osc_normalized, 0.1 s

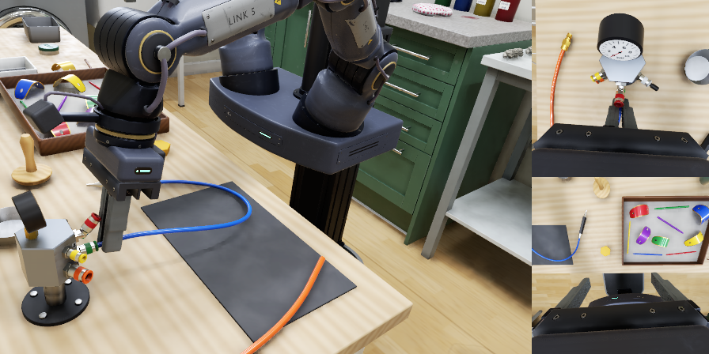R 445 5 260, 0 0 -100, 0 -100 0, 110. L 683 335 68, 24 8 -97, -9 -99 -10, 5. Camera 856 747 416, -62 -61 -50, -74 66 11

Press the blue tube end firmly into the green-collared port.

[0.000, 0.002, 0.000, 0.000, 0.000, 0.000, -1.00, 0.006, -0.003, 0.000, -0.030, 0.001, -0.007, 1.00]
